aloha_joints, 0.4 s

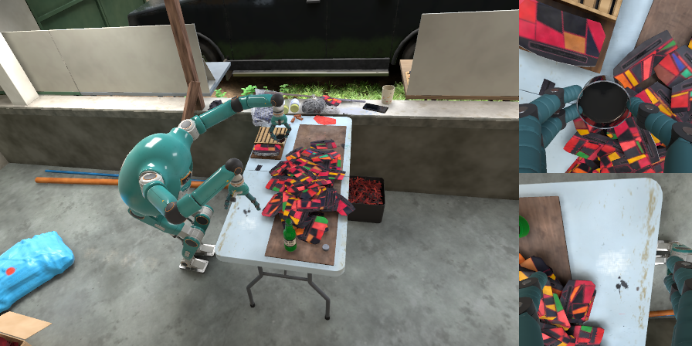R joints 123 73 -60 87 100 -112 -135, 558 -262 203, 0 0 -100, -100 -1 0, 126, tips 0 -75 145, 12 74 147, -12 74 146. L joints 122 71 -65 68 -86 107 42, 623 327 172, 1 0 -100, 97 26 1, 48, tips 0 32 145, 12 -33 146, -12 -33 147. Torso joints 290. Base. Camera 996 -1234 1312, -24 71 -66, 97 23 -11
[2.132, 1.232, -1.128, 1.189, -1.507, 1.870, 0.732, 0.38, 0.000, 0.032, 0.145, 0.012, -0.033, 0.146, -0.012, -0.033, 0.147, 2.151, 1.271, -1.040, 1.518, 1.754, -1.946, -2.357, 1.00, 0.000, -0.075, 0.145, 0.012, 0.074, 0.147, -0.012, 0.074, 0.146, 0.290, 0.000, 0.000, 0.000]

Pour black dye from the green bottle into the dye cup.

[2.132, 1.233, -1.128, 1.190, -1.506, 1.870, 0.732, 0.27, 0.000, 0.024, 0.144, 0.012, -0.026, 0.145, -0.012, -0.026, 0.146, 2.152, 1.271, -1.040, 1.520, 1.753, -1.947, -2.355, 1.00, 0.000, -0.075, 0.146, 0.012, 0.074, 0.147, -0.012, 0.074, 0.146, 0.290, -0.013, 0.063, -0.001]
